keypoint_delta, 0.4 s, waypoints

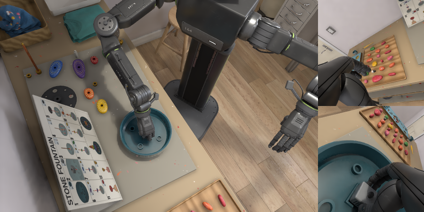R 20 1016 420, -11 99 4, 43 8 -90, 30, tips 12 17 104, 20 60 105, 5 60 105, -9 36 47, -18 35 43. L 445 744 311, 0 100 0, 56 0 83, 81, tips 13 10 103, 18 -89 104, 3 -90 105, -11 -90 102, -24 -88 86. Base. Camera 1068, 6 88 48, 100 -7 0

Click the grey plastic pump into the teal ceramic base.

R485503507530506476518497502t503532488i498482495m499483494r500500500l500500500 L500500500500500500500500500 B500500500
